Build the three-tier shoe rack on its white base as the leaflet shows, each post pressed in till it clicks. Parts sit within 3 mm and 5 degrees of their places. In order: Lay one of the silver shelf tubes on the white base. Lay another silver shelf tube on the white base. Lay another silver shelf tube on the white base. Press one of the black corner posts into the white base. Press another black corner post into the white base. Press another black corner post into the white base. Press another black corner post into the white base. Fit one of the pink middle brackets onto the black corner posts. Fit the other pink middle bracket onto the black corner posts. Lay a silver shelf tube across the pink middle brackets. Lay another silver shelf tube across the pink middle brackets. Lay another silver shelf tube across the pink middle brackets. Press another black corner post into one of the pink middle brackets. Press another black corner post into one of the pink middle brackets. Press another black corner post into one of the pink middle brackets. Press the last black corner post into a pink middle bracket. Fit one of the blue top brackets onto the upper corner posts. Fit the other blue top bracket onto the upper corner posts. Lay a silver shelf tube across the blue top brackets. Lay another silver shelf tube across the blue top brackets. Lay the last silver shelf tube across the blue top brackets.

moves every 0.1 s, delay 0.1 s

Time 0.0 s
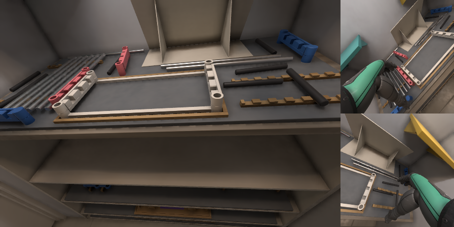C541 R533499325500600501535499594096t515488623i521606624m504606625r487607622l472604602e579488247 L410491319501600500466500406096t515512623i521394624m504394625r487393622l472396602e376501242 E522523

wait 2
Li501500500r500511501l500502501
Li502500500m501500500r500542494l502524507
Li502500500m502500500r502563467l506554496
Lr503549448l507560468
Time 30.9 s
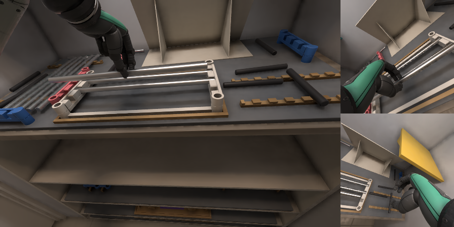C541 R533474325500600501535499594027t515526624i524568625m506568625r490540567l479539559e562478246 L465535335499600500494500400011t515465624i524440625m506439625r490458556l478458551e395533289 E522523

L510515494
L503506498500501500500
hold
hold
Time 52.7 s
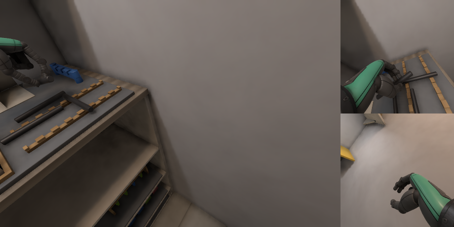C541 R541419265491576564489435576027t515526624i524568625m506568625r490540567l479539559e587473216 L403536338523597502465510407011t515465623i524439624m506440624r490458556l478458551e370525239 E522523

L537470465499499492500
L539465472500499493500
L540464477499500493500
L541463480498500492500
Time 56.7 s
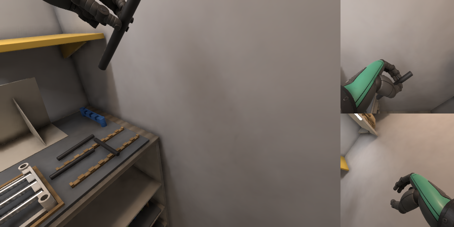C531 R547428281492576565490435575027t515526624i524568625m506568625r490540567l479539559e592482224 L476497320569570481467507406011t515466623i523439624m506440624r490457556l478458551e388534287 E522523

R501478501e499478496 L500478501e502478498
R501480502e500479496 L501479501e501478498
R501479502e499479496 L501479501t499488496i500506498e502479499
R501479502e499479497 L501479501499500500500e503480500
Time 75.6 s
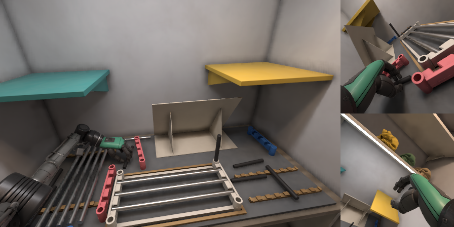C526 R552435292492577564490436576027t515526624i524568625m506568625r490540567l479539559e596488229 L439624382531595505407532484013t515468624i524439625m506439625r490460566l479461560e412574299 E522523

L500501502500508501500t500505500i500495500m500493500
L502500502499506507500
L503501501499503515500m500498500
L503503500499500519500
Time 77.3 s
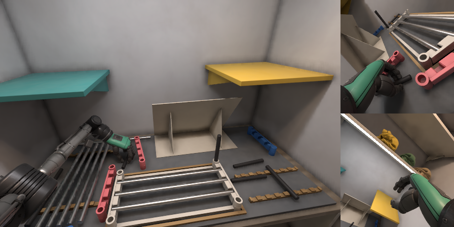C526 R552435292492577564490436576027t515526624i524568625m506568625r490540567l479539559e596488229 L440625383505600500401505490014t515468625i524441625m506439626r490460566l479461560e414571302 E522523

Lt501491498i499502499m500505498r500500499l500500499
Lt501484495i499505498m500508497r500500497l501500497
Lt502480494i498507497m499509496
Lt502482494i498508497m499509496r500500497l501499497
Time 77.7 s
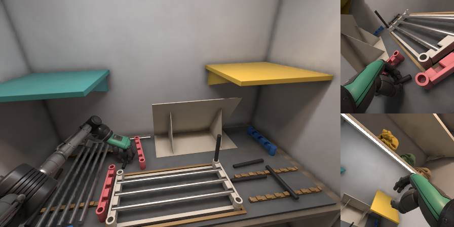C526 R552435292492577564490436576027t515526624i524568625m506568625r490540567l479539559e596488229 L440625383505600500401505490011t515467624i524441625m507440625r490460564l479461558e414571302 E522523

Lr500500497l501500497
Lr500500497l500500498
Lr500500497l500500498
hold
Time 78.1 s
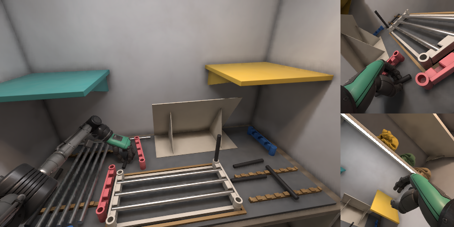C526 R552435292492577564490436576027t515526624i524568625m506568625r490540567l479539559e596488229 L440625383505600500401505490011t515466624i523441625m506440625r490460560l479461554e414571302 E522523

L500497500r500499497l500499498
L500484500498498499500
L500470500495497497500
L499466498492494493500t501483494r499499499l500499499
L499472495488492491500
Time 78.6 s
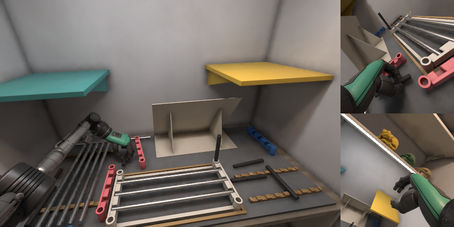C526 R552435292492577564490436576027t515526624i524568625m506568625r490540567l479539559e596488229 L440621383506600498401506489011t515466624i523441625m506440625r490459557l479460553e414570303 E522523

L498479493486490489500
L499483493485489489500r500499499l500499499
L498487492485489489500e495497498
L498488491486489489500
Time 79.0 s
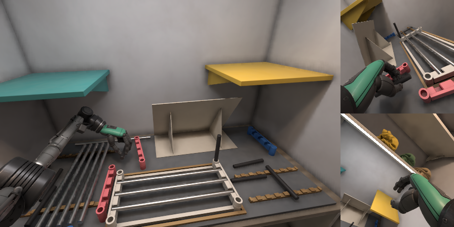C526 R552435292492577564490436576027t515526624i524568625m506568625r490540567l479539559e596488229 L440610380523596482405517473011t515466624i523441625m506440625r490458557l478458552e413567304 E522523

L498488491486489489500
L498488491486489489500
L498488491486489489500
L498488490486489489500
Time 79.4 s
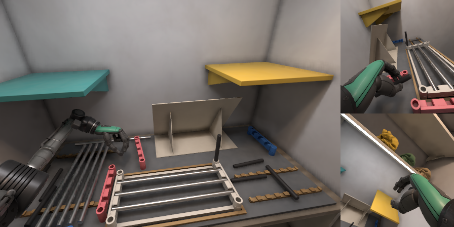C526 R552435292492577564490436576027t515526624i524568625m506568625r490540567l479539559e596488229 L440604376541585469414525455011t515466624i523441625m506440625r490458556l478458551e410568302 E522523

L498488490486489488500
L498488490486489488500
L498489489486489488500
L499488489486489489500
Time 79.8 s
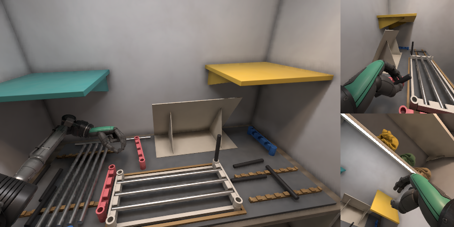C526 R552435292492577564490436576027t515526624i524568625m506568625r490540567l479539559e596488229 L440600372558572462426528439011t515466624i523441625m506440625r490458556l478458551e406572296 E522523

L499488489486489489500
L499488490486490488500
L498489489486489488500
L499490489486489488500
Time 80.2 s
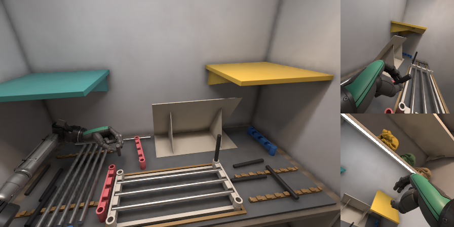C526 R552435292492577564490436576027t515526624i524568625m506568625r490540567l479539559e596488229 L440593368576551460443525422011t515466624i523441625m506440625r490458556l478458551e401577287 E522523

L499490489486489488500
L499489489486489488500t500483494i499508497r500499500e489510472
L499489488487489488500e489509471
L500490488487489488500
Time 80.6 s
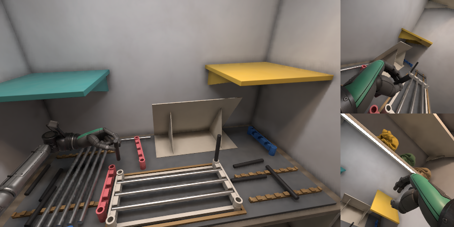C526 R552435292492577564490436576027t515526624i524568625m506568625r490540567l479539559e596488229 L440588363589530466460517410011t515466624i523441625m506440625r490457556l478458551e396582276 E522523

L500492489487489488500
L500494490487490488500
L500503493489492490500
L500511495491494492500
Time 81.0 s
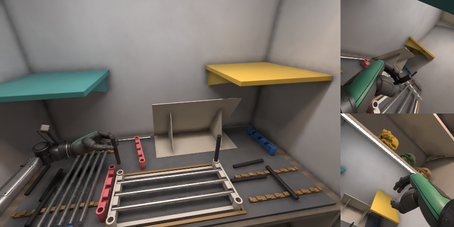C526 R552435292492577564490436576027t515526624i524568625m506568625r490540567l479539559e596488229 L440584360597509477476505403011t514466624i523441625m506440625r490457556l478458551e394587264 E522523

L500510498495496495500
hold
hold
hold
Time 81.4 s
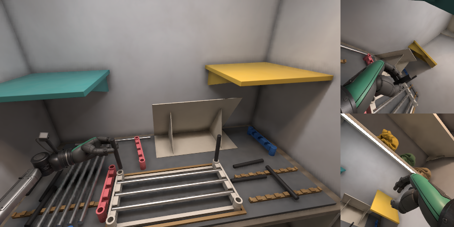C526 R552435292492577564490436576027t515526624i524568625m506568625r490540567l479539559e596488229 L440587359599500483483499401011t514466624i523441625m506440625r490457556l478458551e395590260 E522523

L499501500496500501500
L499503501492500501500
L499504501493500501500
L499505500
L500505500
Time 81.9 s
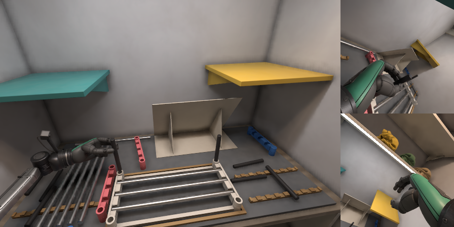C526 R552435292492577564490436576027t515526624i524568625m506568625r490540567l479539559e596488229 L439588359599499483483492402011t514466624i523441625m506440625r490457556l478458551e394588260 E522523

L500504500
L500503500
L500504500
L500504500
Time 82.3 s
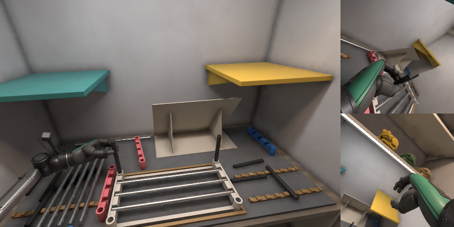C526 R552435292492577564490436576027t515526624i524568625m506568625r490540567l479539559e596488229 L439590359599499483483491402011t514466624i523441625m506440625r490457556l478458551e394589260 E522523

L500503500
hold
hold
hold
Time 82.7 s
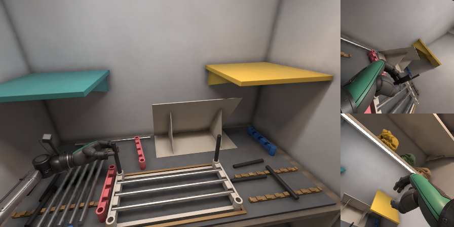C526 R552435292492577564490436576027t515526624i524568625m506568625r490540567l479539559e596488229 L439591359599499483483491402011t514466624i523441625m506440625r490457556l478458551e395589260 E522523

L500502499t503470487i498515494m499516493r500500501l501501501
L500506499t507454472i496524488m499524486r500501501
L500509500t509448464i495528485m498528483
L500510500t509448463m499528482r500500499
L500510500i495529484l500499499
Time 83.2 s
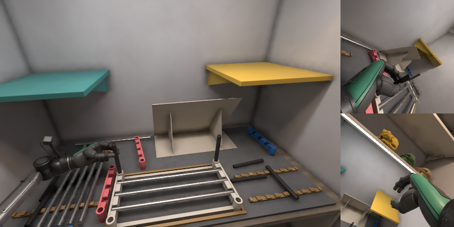C526 R552435292492577564490436576027t515526624i524568625m506568625r490540567l479539559e596488229 L439593359599499483483491402009t514464624i523442625m506440625r490458557l479459552e395590260 E522523

L500509500m498529482
L501508500
L501510500
L500510500
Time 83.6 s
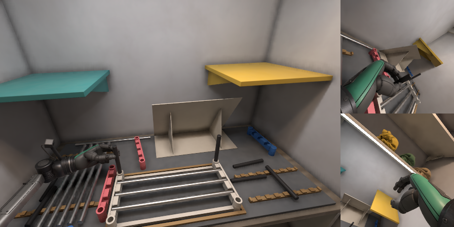C526 R552435292492576564490435576027t515526624i524568625m506568625r490540567l479539559e596488230 L439596359599499483483492402008t516464624i524442625m507440625r490457556l478458551e397591261 E522523

hold
L500505500
L501502500
L501501500
